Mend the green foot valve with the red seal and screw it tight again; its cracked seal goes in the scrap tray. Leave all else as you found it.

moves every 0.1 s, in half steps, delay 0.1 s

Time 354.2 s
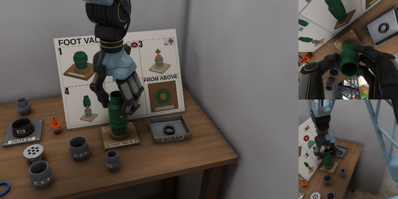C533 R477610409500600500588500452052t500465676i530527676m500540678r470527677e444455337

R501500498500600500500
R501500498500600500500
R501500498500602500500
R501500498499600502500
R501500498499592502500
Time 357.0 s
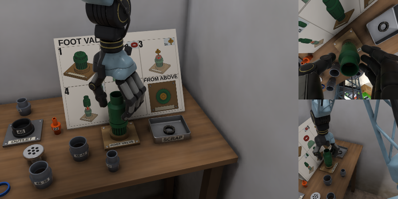C533 R477610409500600500594500466070t500453676i530544678m500546678r470544678e445455336

R501500498500400500500
R499500497500400500500
R502500497500400500500
R501498498500398500500
R501498498502398501500
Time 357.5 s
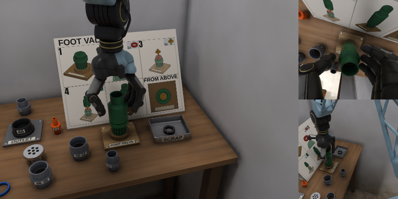C533 R477610408501600500584500554069t500453676i530544678m500545678r470544678e454454333

R502500497501400503500
R504500498499400502500
R503500499500400500500
R502500501500398500500
R503500499500398500500
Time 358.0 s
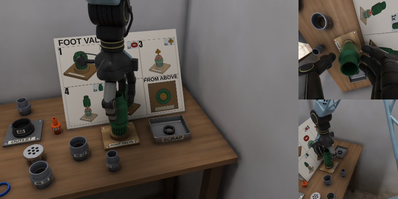C533 R477610408500600500508500600069t500453676i530544678m500545678r470544678e463455330

R504500501500400500500
R503500499500400500500e545508487
R502500501500400500500
R503500502500398500500
R501500503500398500500
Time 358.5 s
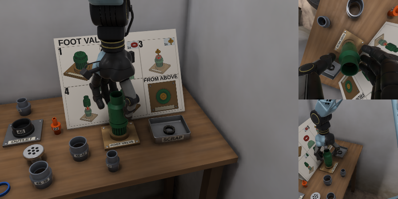C533 R478610408500600500426500567069t500453676i530544678m500545678r470544678e473457327

R500500500500400500500
R502502501500400500500
R501500503500398500500
R499500502499398502500
R499500502499400502500
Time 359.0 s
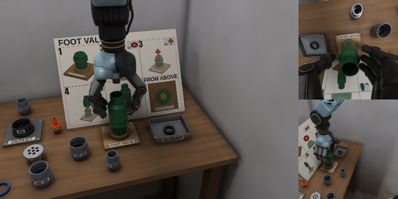C533 R478610409500600500402500482069t500453676i530544678m500545678r470544678e484460325

R499500502500404500500
R499500502500416500500
R497500501500436500500
R500500500500466500500
R500500500502488501500
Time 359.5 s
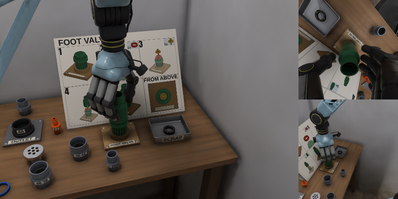C533 R478610409500600500443500417069t500453676i530544678m500545678r470544678e495465323

hold
hold
Rt500503500i500498501m500497500r500497500
R498500499500502500500t500506500i500494501m500494500r500494500
Rt500509500i500491500m500491500r500491500
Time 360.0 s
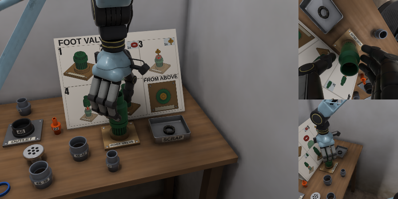C533 R478610409500600500448500415067t500454676i530543678m500544678r470543678e496465322

R500500500t500511500i500489500m500489500r500489500
R502500501500502500500t500512500i500489500m500498500r500488500
R502500501500506500500i500499500m500498500r500498500
R500500500500530500500t500509498i500497499m500492498r500498499
R499500497500556500500t500518493i500493497m500484496r500494497
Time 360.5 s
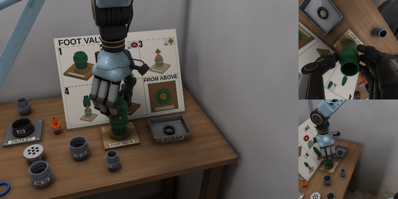C533 R478610409500600500444500417054t500464677i530532678m500541679r470531678e496465322

R499500497500580500500t500526490i500487496m500479495r500488496
R499500497500594500500i500490497
R499498497500602500500t500528490i500491498m500476495r500490498
R498498496500604500500m500475495
R498498496500604500500
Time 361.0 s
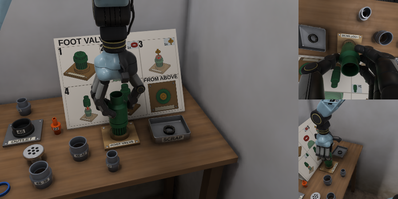C533 R478610409499600500402499480051t500466675i530524676m500540678r470526676e486461324

R498498499498602499500i500493498
R498498499498602499500
R498498499501602498500
R497498501501602498500
R497498501498602499500
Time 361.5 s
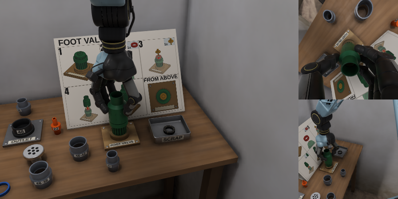C533 R478610408499600500425499566051t500466675i530524676m500540679r470526677e475457327

R497498501498602499500
R497498501500602500500
R499498502500602500500
R499498502498602499500
R498498503498602499500
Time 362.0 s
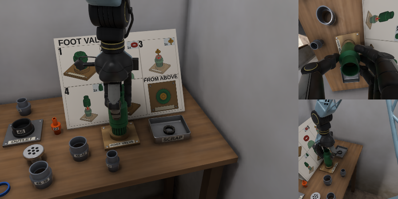C533 R477610408499600500506500600051t500466675i530524676m500540679r470526677e465455330

R499498502498602499500
R501498503499602502500
R501500503499602502500
R501500503500602500500
R501500503498602499500
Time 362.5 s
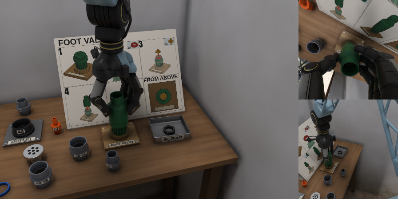C533 R476610408500600500583500555051t500466675i530524676m500540679r470526677e455454333

R502500501499602502500
R502500501499602502500
R502500501499602502500
R502500501499602502500
R503500499499602502500
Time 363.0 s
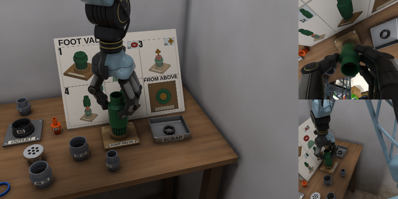C533 R477610409500600500594500467051t500466675i530524676m500540679r470526677e446455336

R503500499499602502500
R503500499499602502500
R501500498500596500500
R501500496500586500500i500498500m500475494r500489497
R496500495500566500500i500501501r500485496
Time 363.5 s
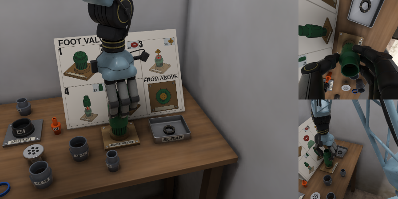C533 R478610410500600500536500407051t500466675i530519675m500540679r470528677e437457340

R496500495499536502500
Rt500527491i500506502m500474494r500483495
hold
R492502494500506500500
Ri500501500r500484495
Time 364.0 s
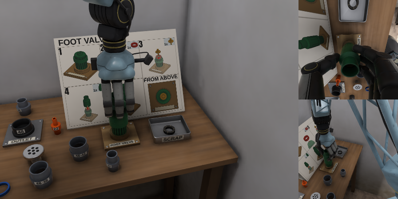C533 R478610410500600500516500401051t500466675i530520676m500540679r470529678e434458341

hold
R493502496499516502500
R495502497499542502500
R496502495499562502500
R495502497500572500500
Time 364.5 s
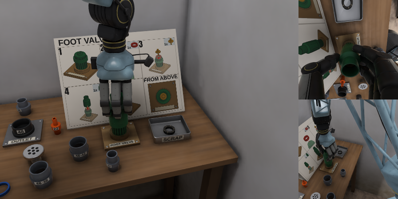C533 R478610410500600500498500400051t500466675i530520676m500540679r470528677e433458342

R495502497500562500500
R492502497500538500500
hold
Ri500503501
hold
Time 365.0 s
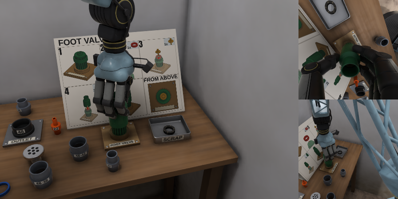C533 R478610409501600500467500406051t500466675i530518675m500540679r470529677e428459343

R494502498499502502500t500515496i500502501m500485497r500491498
R492500497499498502500t500501500i500501500m500498500r500499500
R492500497500498500500t500499500m500501500r500501500
hold
R493502500t500500499i500502500m500501500r500501500
R493502500499500502500m500501500r500502500
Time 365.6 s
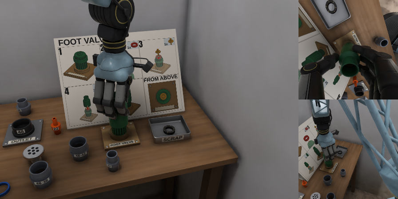C533 R478610409501600500469500405055t500463676i530518675m500542679r470530677e429459343

R493490500t500497500i500506500m500505500r500505500
R493468500t500492500i500518502m500507499r500512500
R494440498t500487500i500524502m500509499r500514500
R498416499t500487500i500530501m500510499r500513500
R500406493503494499500t500488501i500520501m500510500r500512501
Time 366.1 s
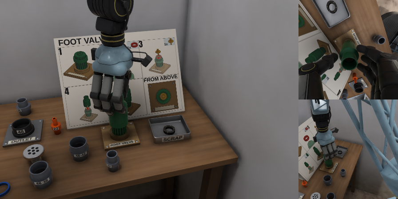C533 R477604409500600500469500405068t500457675i530534677m500548678r470540678e428456339

R494404484508484496500i500510501
R490420469514472490500m500503500r500505500
R486448457519462486500i500499500m500500499
R484472448524454482500i500499500m500498500
R484486446525450481500m500498500
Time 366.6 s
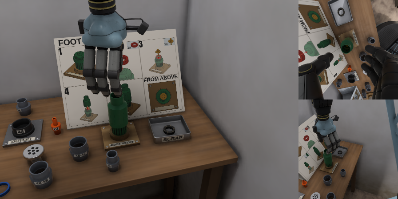C533 R476583404505599510486511402088t500446676i530553678m500557678r470552678e429445314

R483492447524452482500m500497500
R485496454522458486500m500497500
R487498465518468488500m500497500
R493498481509484494500
R496500495
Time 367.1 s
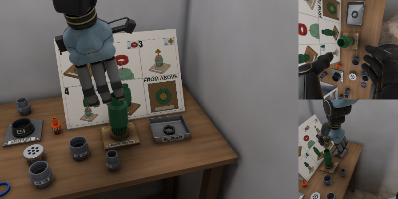C533 R472581392510594533527529408085t500445676i530553678m500554678r470552678e438439287

hold
R501500498500500500500
hold
hold
hold
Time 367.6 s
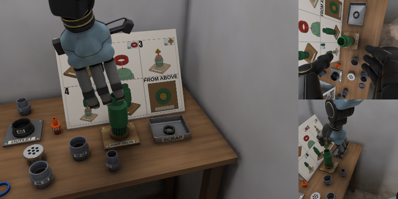C533 R472580391510593535529530409084t500445676i530553678m500553678r470552678e438438285

R500500500
hold
hold
hold
hold
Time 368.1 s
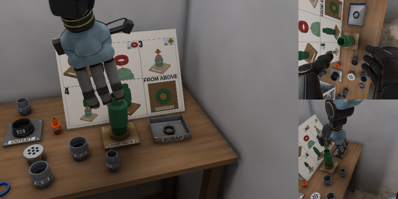C533 R472581392510593534529530409084t500445676i530553678m500553678r470552678e438438285

hold
hold
hold
hold
hold
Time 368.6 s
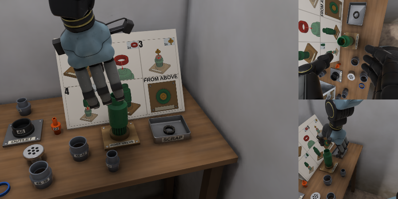C533 R472581391510593534529530409084t500445676i530553678m500553678r470552678e438438285

done
